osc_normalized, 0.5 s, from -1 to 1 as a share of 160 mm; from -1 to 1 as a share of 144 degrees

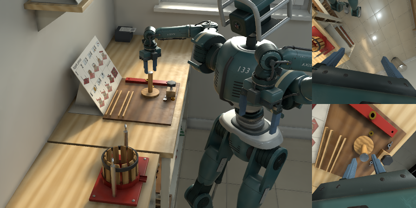R 38 -648 162, -2 0 -100, -100 0 2, 44. L 334 319 479, 0 0 -100, 0 100 0, 110. Base. Camera 1186 964 1158, -51 -69 -52, -81 59 1

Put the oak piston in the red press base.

[-0.005, -0.008, -0.270, -0.003, 0.004, -0.002, 0.93, 0.000, 0.000, 0.000, 0.000, 0.000, 0.000, -1.00, 0.000, 0.000, 0.000]
